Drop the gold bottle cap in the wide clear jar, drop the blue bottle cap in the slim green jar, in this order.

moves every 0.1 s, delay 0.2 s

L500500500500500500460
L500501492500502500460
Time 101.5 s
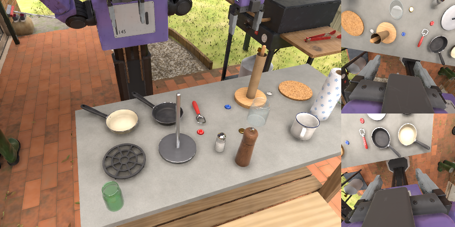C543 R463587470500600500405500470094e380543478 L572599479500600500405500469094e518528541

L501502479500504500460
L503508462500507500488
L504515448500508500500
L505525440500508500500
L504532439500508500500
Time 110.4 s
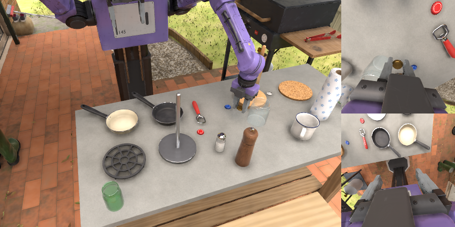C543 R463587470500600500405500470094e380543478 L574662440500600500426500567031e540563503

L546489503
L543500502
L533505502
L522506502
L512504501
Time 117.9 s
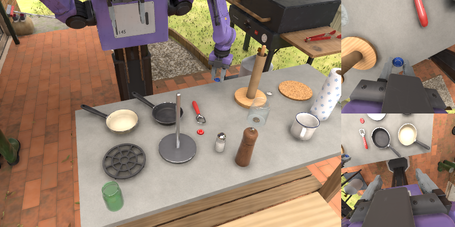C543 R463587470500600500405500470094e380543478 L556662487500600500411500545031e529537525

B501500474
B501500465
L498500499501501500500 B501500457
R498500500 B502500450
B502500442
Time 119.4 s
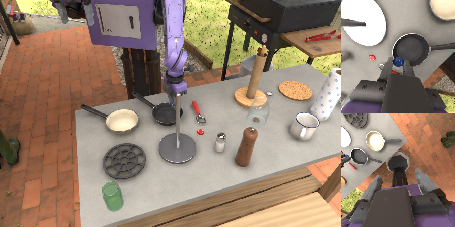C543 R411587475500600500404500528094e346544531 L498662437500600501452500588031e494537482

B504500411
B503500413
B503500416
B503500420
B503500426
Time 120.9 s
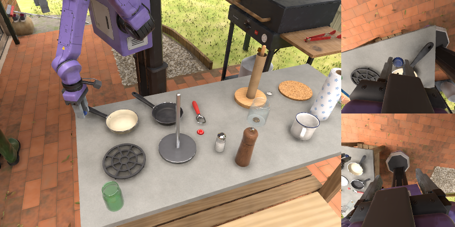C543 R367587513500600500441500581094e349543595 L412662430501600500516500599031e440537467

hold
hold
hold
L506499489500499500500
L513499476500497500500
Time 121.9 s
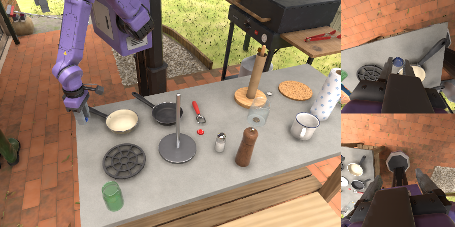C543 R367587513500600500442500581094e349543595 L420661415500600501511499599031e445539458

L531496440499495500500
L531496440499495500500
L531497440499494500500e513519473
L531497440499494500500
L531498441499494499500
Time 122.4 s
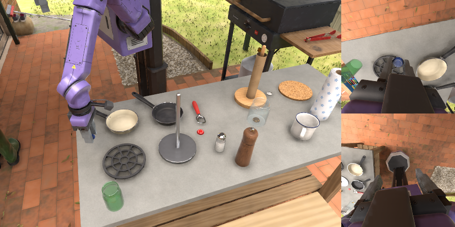C543 R367587513500600500442500581094e349544595 L433659391500600501504499600031e453545446

L531498441499495499500
L531499441499495500500
L531500441499495500500
L530502441500494500500
L527503446499495500500
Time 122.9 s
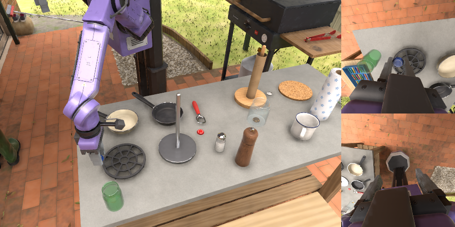C543 R367587513500600500442500581094e349544595 L445659367500600501496499600031e459556435

L523503453499496500500
L517503465499497500500
L512502476
L506501487
L502500494499499501500
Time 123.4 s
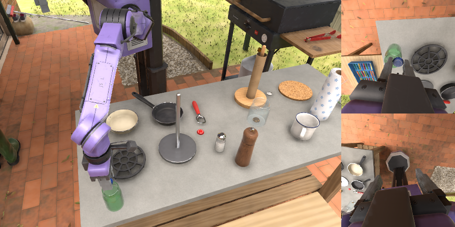C543 R367587513500600500442500581094e349544595 L455660349501600501491499600031e463572425

hold
hold
L500499501500500500500
hold
L500500500500500500515
L500500500500500500511
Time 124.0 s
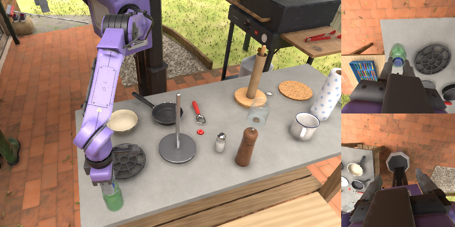C543 R367587513500600500442500581094e349544595 L455660347500600500490500600031e463574425

hold
hold
L500493502500500500540
L500481505500500500540
L501466513500500500540
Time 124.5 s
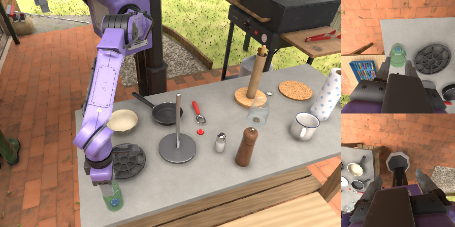C543 R367587513500600500442500581094e349544595 L455660347500600500490500600054e463574425

L502455523
L503452530
L504457533e503453529
L503470527e501465523
L502484517
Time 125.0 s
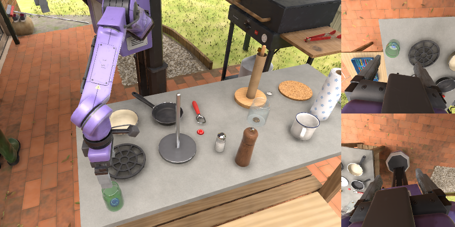C543 R367587513500600500442500581094e349544595 L456644355499600499490501600094e466557433

L501494507
hold
hold
hold
hold
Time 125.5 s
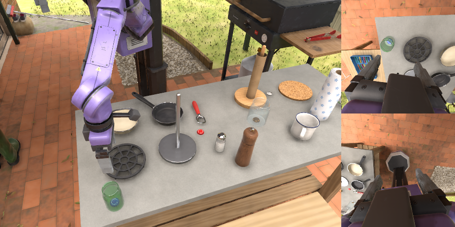C543 R367587513500600500442500581094e349543595 L457640359500600500490500599094e465552437

hold
L499500500
L499500500
hold
hold
hold
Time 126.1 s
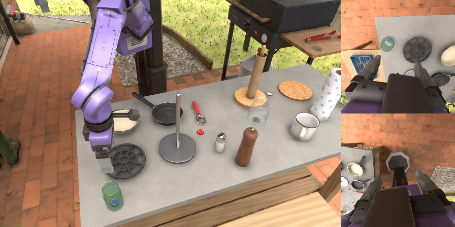C543 R367587513500600500442500581094e349543595 L456640359500600500490500599094e465552437

hold
hold
hold
hold
hold
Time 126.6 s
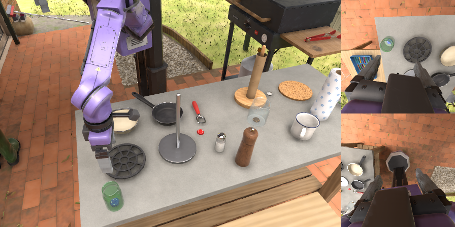C543 R367587513500600500442500581094e349543595 L456640360500600500490500600094e465552437

hold
hold
hold
hold
hold
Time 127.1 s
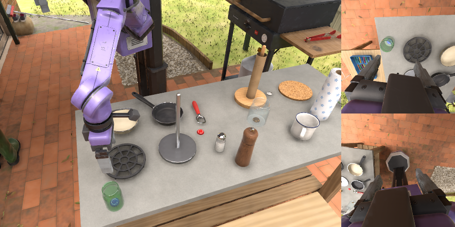C543 R367587513500600500442500581094e349543595 L456640360500600500490500600094e465552437

done
